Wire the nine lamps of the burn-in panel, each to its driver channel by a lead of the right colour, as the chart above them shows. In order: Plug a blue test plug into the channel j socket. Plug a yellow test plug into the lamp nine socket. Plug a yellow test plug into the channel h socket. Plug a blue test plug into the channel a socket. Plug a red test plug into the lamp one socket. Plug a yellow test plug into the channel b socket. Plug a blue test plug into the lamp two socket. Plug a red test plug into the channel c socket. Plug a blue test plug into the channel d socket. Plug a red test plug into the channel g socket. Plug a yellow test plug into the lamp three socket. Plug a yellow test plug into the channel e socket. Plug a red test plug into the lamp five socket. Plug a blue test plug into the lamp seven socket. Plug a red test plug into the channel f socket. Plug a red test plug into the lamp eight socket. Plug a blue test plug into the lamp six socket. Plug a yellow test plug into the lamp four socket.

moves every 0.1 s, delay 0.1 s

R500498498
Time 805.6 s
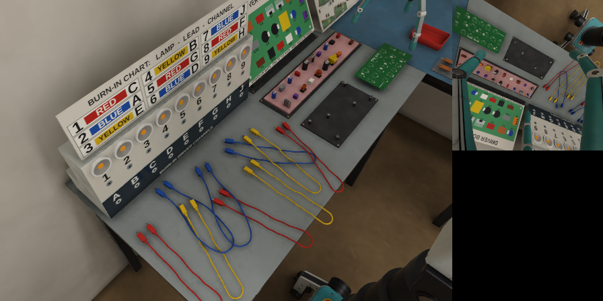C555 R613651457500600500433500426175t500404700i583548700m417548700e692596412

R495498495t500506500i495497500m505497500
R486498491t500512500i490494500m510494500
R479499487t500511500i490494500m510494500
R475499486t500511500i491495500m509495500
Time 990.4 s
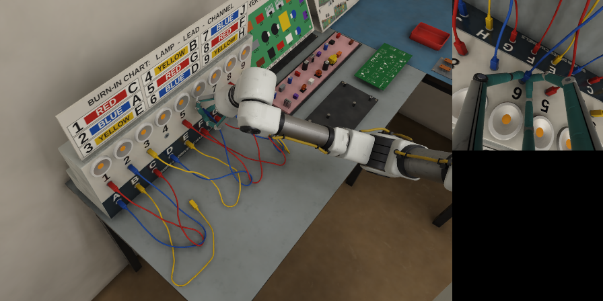C555 R486702422455578544430500428006t500486698i504506696m496506698e599683371

R494499503506500508500t500528489i475481486m529480483
R493498503506500507500t500531487i471479483m532478480
R492498504505500506500t500532486i469478481m533477478
R491498504
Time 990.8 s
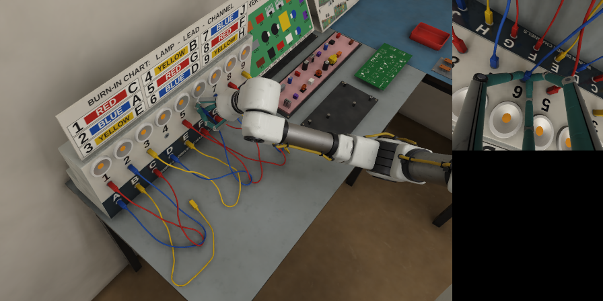C555 R485702423450572549430499429006t500486698i504506696m497506698e603686369

hold
R494497502m532477479
R494497502501499502500
hold
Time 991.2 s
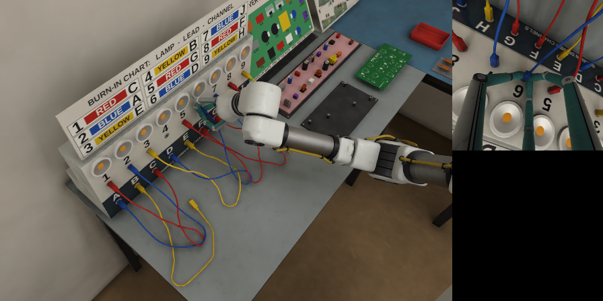C555 R485702424449569550430499429005t500486698i504506696m498506697e603686368

hold
R498498499
R501499498t500525490i476484487m524482485
R502499497t500509497i492494496m509494496
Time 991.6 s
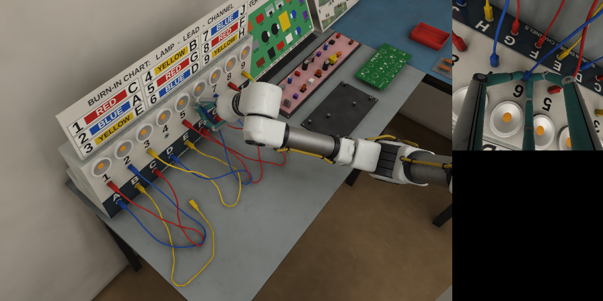C555 R485702424448569550430499429005t500486698i504505696m498506697e604687368

R502498497t500499500i501500500m501500500
R506495493t500499500m500501500
R512490487500500499500t500499500i502501500m499501499
R519484478498501497500t500499499m499501499
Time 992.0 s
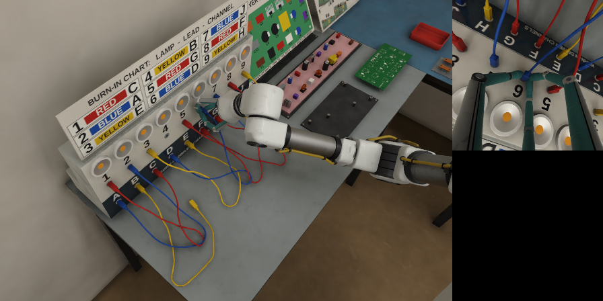C555 R485702423447568550430499428010t500483699i506506697m496507698e605687368

R522480469496501495500t500498499i502501500m499501499
R515483458494502494500t500498500i504502501m495502501
R505489449493502493500t500499501i506502502m491502501
R492495443492502492500t500501501i506502502m491502501e466505485
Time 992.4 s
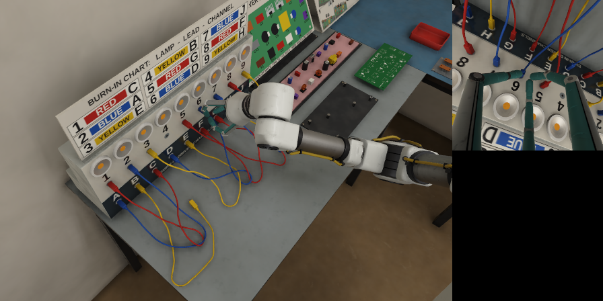C555 R492697414451572548429499429015t500481698i509508697m493508698e606687368

R483499442492502492500t500501501i505501501m494501501e458505481
R479503442492502492500
R478504442493502492500i502500501
R478504442493502493500
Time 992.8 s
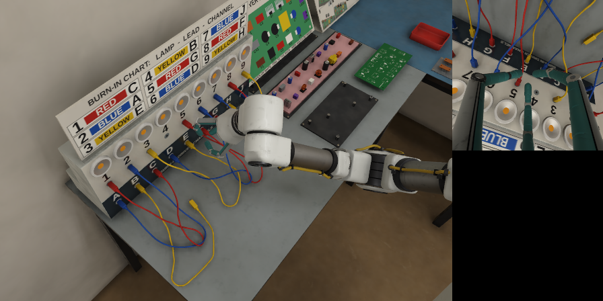C555 R488697394459581542427499431024t500482699i516509699m484510699e593689362

R478505443493502493500
R479513447492502493500
R481523453492502493500
R487537467492501493500
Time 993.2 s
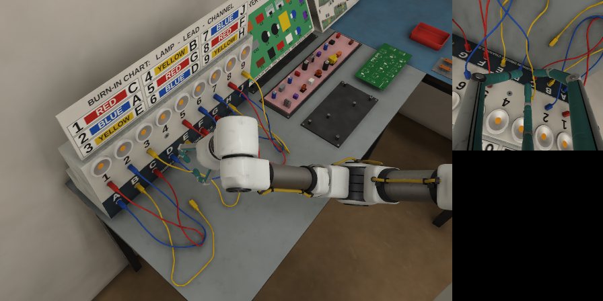C555 R481700374467587536426499433025t500482699i517509700m484510699e579689353

R492547482493501493500
R497550493493502493500
R498545498493502494500
R499535500495501496500
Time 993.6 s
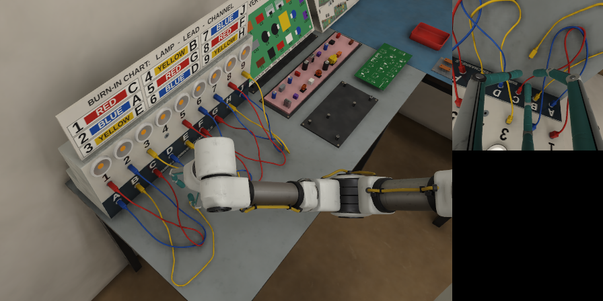C555 R477716365476593528424500435025t500482699i517509700m484510699e575691347

R500525499
R501514499
R501505499500500500500
hold
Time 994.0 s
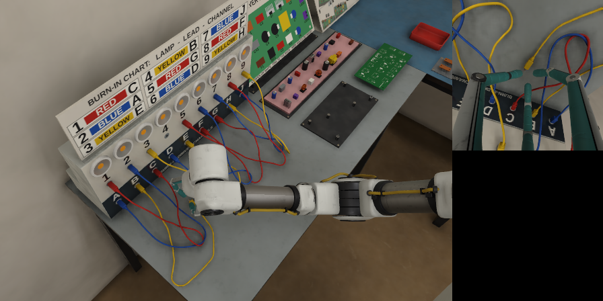C555 R477726365480595524424500435025t500482699i517509700m484510699e577692345

hold
R500505498
R501511498
R501519498500501500500
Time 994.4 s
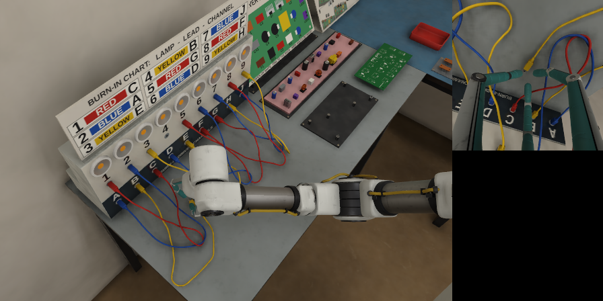C555 R477728365480595524424500436025t500482699i517509700m484510699e577692345

R501522498
R501521498
R500515498
R500510499
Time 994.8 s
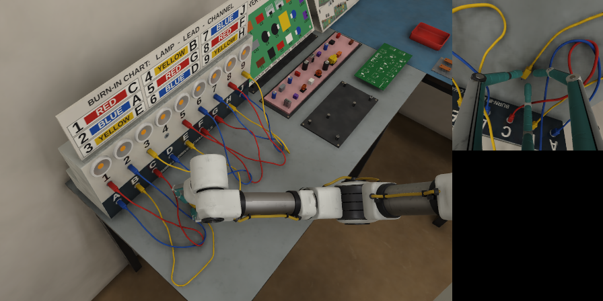C555 R478735365480595524423500436025t500482699i517509700m484510699e579694344

R500507499
hold
hold
Ri502501501
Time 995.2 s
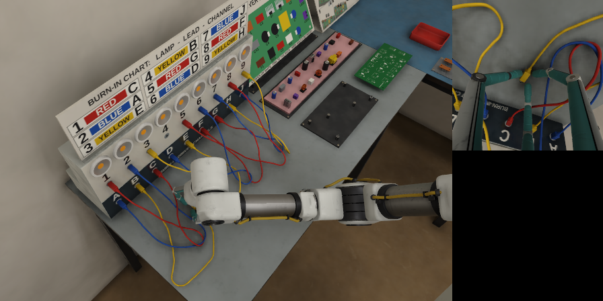C555 R478737365480595524423500436023t500481699i515509699m484510699e579694344

Rt500505500i498499501m503497500
hold
Rt500505500i498499501m504498500
Rt500502500i501500501m501499500
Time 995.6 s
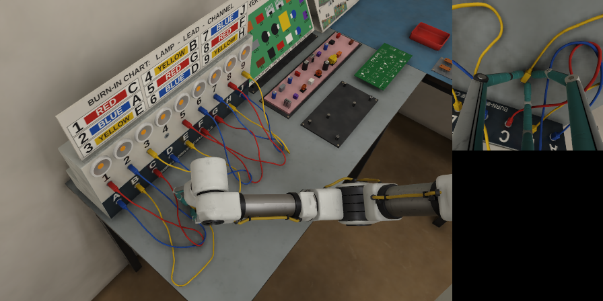C555 R478737365480595524423500436017t500485700i512508699m487508700e579694344

Rt500506498i495496499m507496498
Rt500507497m507495497
R501502499504500502500t500507498
R503503497510501507500
R504504495515500512500
R504504495517500514500
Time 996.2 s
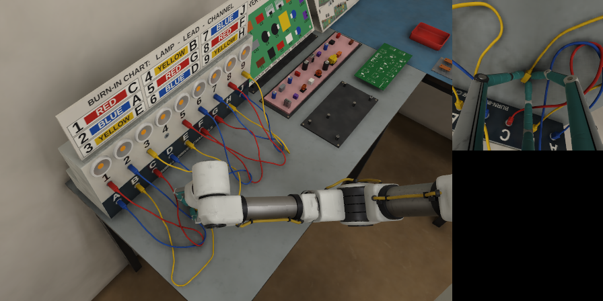C555 R478738365477593528423500436013t500486699i509508698m490508699e581695343

R504505495518500515500
R504505495518500515500
R503504495515500513500
R502503496510499508500
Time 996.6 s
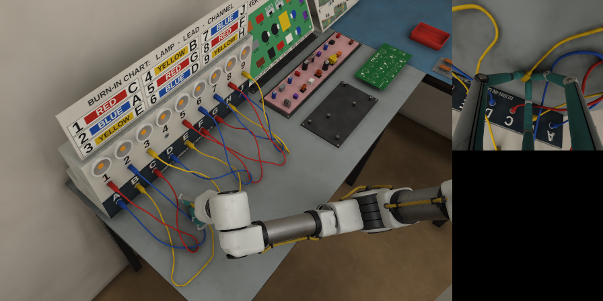C555 R478738365462580546423500437011t500486699i506508697m491508698e593700342

hold
hold
hold
Rt500509497i498494499m507494498
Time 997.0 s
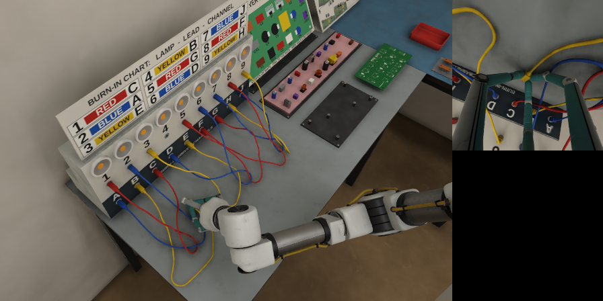C555 R478738365456573552423500436010t500486700i505508697m491507698e597701341

R500501499t500518494i488488494m517488493
R500496499t500527489i477482487m528482486
R500489499t500529488i475481486m529481484
R501477499500499499500i476481486
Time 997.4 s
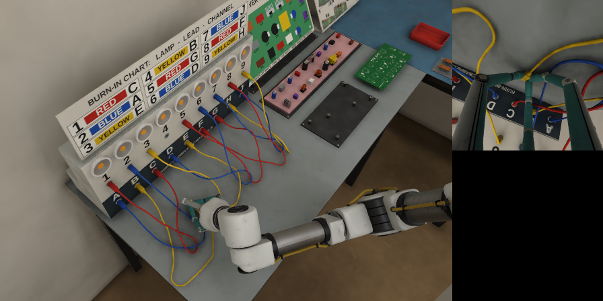C555 R478738365457573552423500436007t500487699i503507697m494507698e597701341

R501465499499497499500t500521492i485486492m519485490
R501453500499496499500t500520493m518486491
R501443502499496499500i486486492
R501438507499495498500
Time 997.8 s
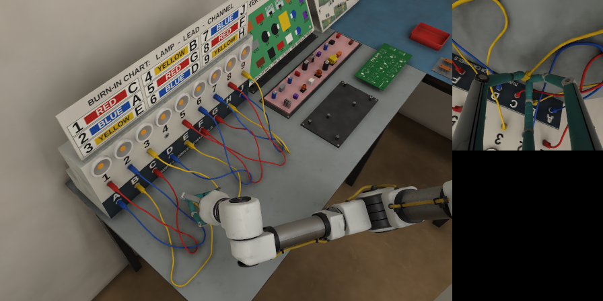C555 R478728365456574550425500434007t500487699i503507697m494507698e595700343

R501439514498495498500
R502448528498495498500
R501460540499496498500
R495476549499496498500
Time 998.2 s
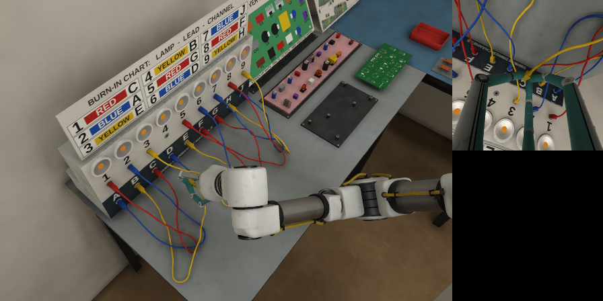C555 R478707369454576546429500430007t500487699i503507697m494507698e590696350

R487487552499496498500
R479494546498495499500
R475497535499495499500
R478499523t500523491i482484490m522484489
